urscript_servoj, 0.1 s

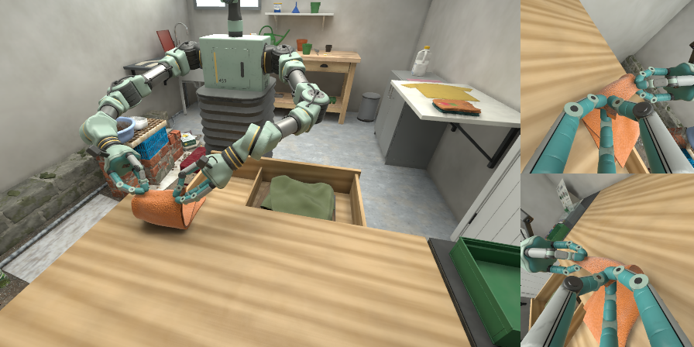R joints 73 23 -75 54 -67 45 -93, 736 -35 963, 42 80 -43, 13 -52 -85, 0, tips 0 -4 145, 9 -2 146, -4 9 147. L joints 75 29 -79 62 -77 41 -78, 735 73 963, 48 -72 -50, -8 -60 79, 2, tips 0 8 147, 8 -4 148, -8 -6 148. Torso joints 360. Base. Camera 1144 382 1358, -80 -19 -57, -24 97 1
servoj([1.2752, 0.4071, -1.3086, 0.9450, -1.1759, 0.7891, -1.6169]) # right
rq_move(255) # right
set_thumb([0.000, -0.004, 0.145]) # right
set_index([0.009, -0.002, 0.146]) # right
set_middle([-0.004, 0.009, 0.147]) # right
servoj([1.3145, 0.5008, -1.3760, 1.0825, -1.3424, 0.7132, -1.3649]) # left
rq_move(251) # left
set_thumb([0.000, 0.008, 0.147]) # left
set_index([0.008, -0.004, 0.148]) # left
set_middle([-0.008, -0.006, 0.148]) # left
set_torso([0.360])
set_base([0.000, 0.000, 0.0000])

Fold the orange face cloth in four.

servoj([1.2697, 0.4398, -1.3341, 1.0017, -1.1857, 0.7840, -1.5541]) # right
rq_move(171) # right
set_thumb([0.000, 0.024, 0.123]) # right
set_index([-0.030, -0.017, 0.109]) # right
set_middle([0.031, -0.018, 0.108]) # right
servoj([1.3164, 0.5130, -1.4046, 1.1249, -1.3569, 0.7136, -1.2945]) # left
rq_move(168) # left
set_thumb([0.000, -0.025, 0.122]) # left
set_index([-0.031, 0.017, 0.108]) # left
set_middle([0.030, 0.018, 0.108]) # left
